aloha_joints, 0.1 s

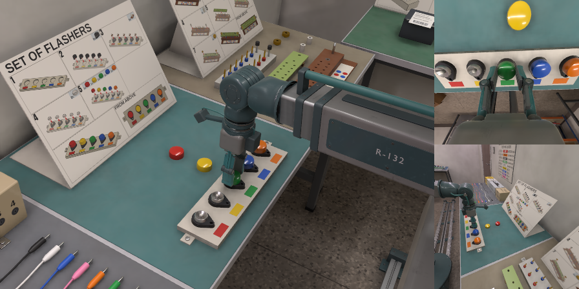R joints 9 83 19 18 0 -83 -9, 538 -76 44, 0 0 -100, 0 -100 0, 36. Torso joints 623. Camera 213 649 771, 35 -69 -63, -86 -50 6
[0.155, 1.450, 0.019, 0.018, 0.001, -1.453, -0.152, 0.38, 0.623]

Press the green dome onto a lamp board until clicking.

[0.155, 1.444, 0.020, 0.019, 0.001, -1.446, -0.152, 0.51, 0.623]
